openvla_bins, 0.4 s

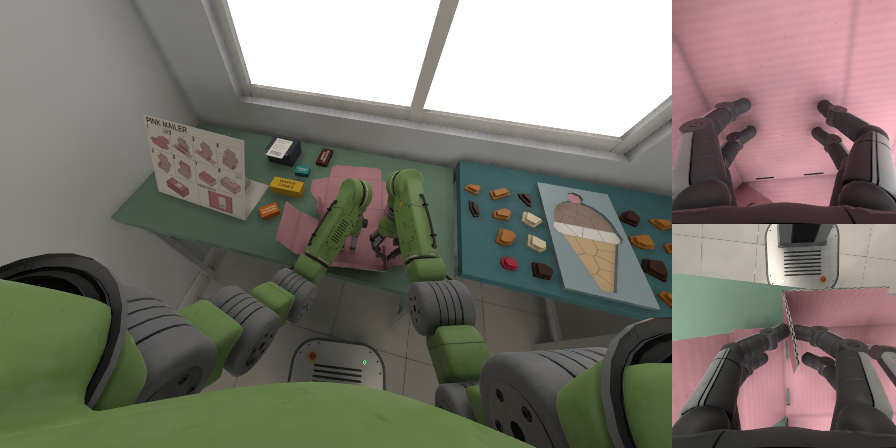R 168 98 760, -4 79 61, -99 -10 6, 0, tips 19 0 142, 18 15 140, -18 29 141, -18 -28 144. L 54 53 847, 1 53 85, 27 -81 51, 73, tips 19 45 147, 18 -45 146, -18 -42 147, -18 43 147. Base. Head 6 58. Camera 1562, 0 -53 -85

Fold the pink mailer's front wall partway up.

135 109 145 161 131 125 1 128 128 128 128 128 128 128 128 128 128 128 128 128 128 128 128 128 128 118 128 128 128 128 128 128 128 126 128 128 129 128 128 128 128 128 128
